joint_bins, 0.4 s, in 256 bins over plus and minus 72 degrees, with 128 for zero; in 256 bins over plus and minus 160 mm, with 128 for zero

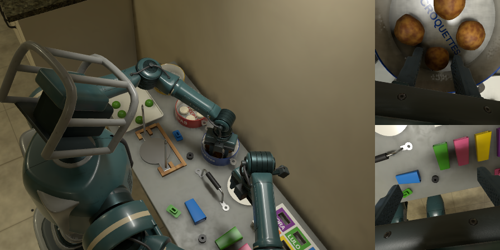R joints 100 58 -89 116 -82 96 -120, 401 -239 247, 1 0 -100, -3 -100 0, 110. L joints 82 10 -106 67 -91 70 100, 522 35 32, 0 -1 -100, 67 -74 0, 43. Torso joints 396. Base. Camera -15 -524 1214, 34 50 -80, 85 -52 4

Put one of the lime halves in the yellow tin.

128 128 128 128 128 128 128 255 131 129 129 131 129 130 129 99 128 128 128 128
